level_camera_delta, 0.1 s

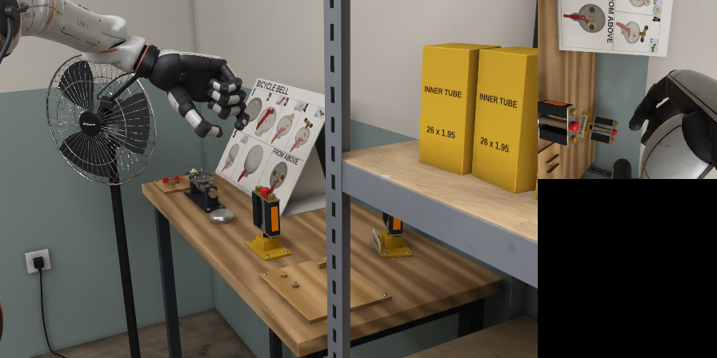R -79 257 1130, 62 63 -47, 59 2 81, 27, tips 23 33 154, 23 101 156, 9 62 105, -14 57 93, -30 55 84. Camera 506, -1 30 95, 100 4 0

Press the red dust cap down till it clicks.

done
